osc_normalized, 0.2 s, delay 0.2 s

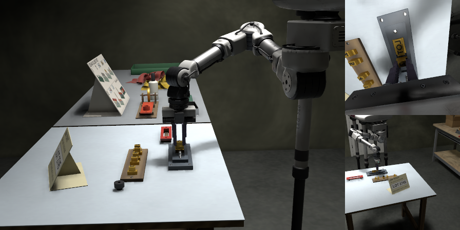R 550 -249 63, 0 -1 -100, -95 32 0, 19. Base. Camera 1022 1054 506, -32 -92 -24, -94 33 -3

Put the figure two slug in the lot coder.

[0.000, 0.000, 0.000, 0.000, 0.000, 0.000, 1.00, 0.000, 0.000, 0.000]
